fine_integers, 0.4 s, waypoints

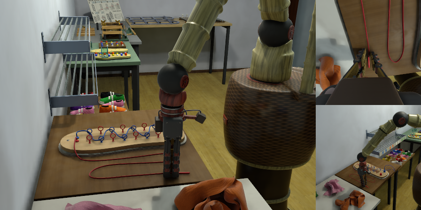R 479 438 19, 0 0 -100, -2 -100 0, 15. Camera 576 1277 556, -6 -93 -37, -100 7 1
47876,43752,1950,-31412,273,35,1499

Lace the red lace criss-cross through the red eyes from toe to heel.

47889,43680,1611,-31431,269,48,547
